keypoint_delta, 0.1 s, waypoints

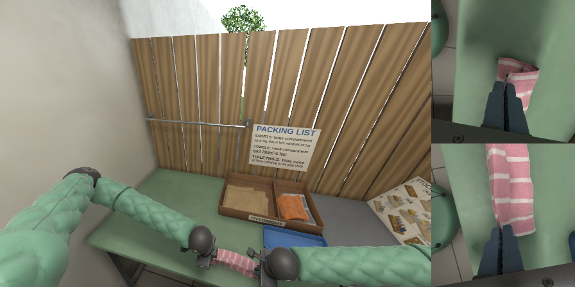R 172 748 287, -22 94 26, 24 -21 95, 2. L -24 750 340, 15 97 17, 24 -21 95, 2. Base. Camera 823, 0 46 89, 100 0 0

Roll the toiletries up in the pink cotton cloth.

R499509495500499505498500497 L499508495499501496501499505 B500500500
